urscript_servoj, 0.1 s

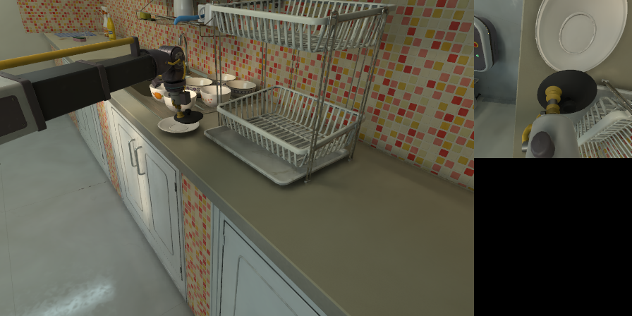R joints -24 93 137 137 -4 -88 83, 760 295 927, 10 -4 -99, 86 51 7, 0. Torso joints 583. Camera 358 -513 1296, 54 67 -50, 80 -60 6
servoj([-0.4127, 1.6180, 0.137, 0.137, -0.0745, -1.5392, 1.4482])
rq_move(255)
set_torso([0.583])

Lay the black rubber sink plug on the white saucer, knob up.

servoj([-0.4742, 1.6031, 0.150, 0.150, -0.0762, -1.5277, 1.5103])
